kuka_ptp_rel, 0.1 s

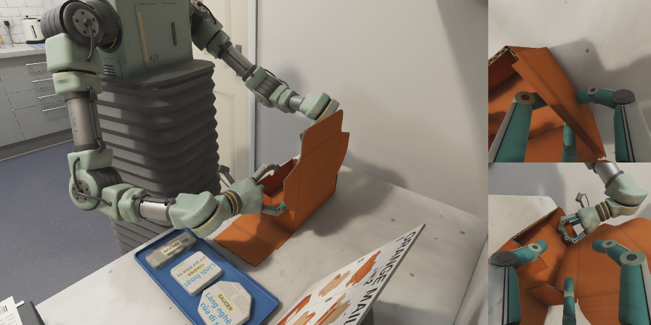R joints 13 20 -12 86 119 -77 2, 483 -70 102, 27 95 -19, 86 -14 50, 80, tips 0 -47 147, 41 24 147, -44 24 147. L joints 45 14 -47 73 83 -121 -24, 539 125 25, 0 -1 -100, 25 97 -1, 5, tips 0 17 133, 6 -4 127, -6 -4 128. Torso joints 396. Base. Camera 726 -673 538, -42 76 -49, 88 48 -1

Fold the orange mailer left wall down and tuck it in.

R: GRIP(104.2)
R: SET_thumb({thumb_x 0.0, thumb_y -3.4, thumb_z -1.0})
R: SET_index({index_x 1.7, index_y 0.9, index_z 0.0})
R: SET_middle({middle_x -1.8, middle_y 1.8, middle_z 0.0})
L: GRIP(8.4)
L: SET_middle({middle_x -0.7, middle_y -0.3, middle_z 1.6})
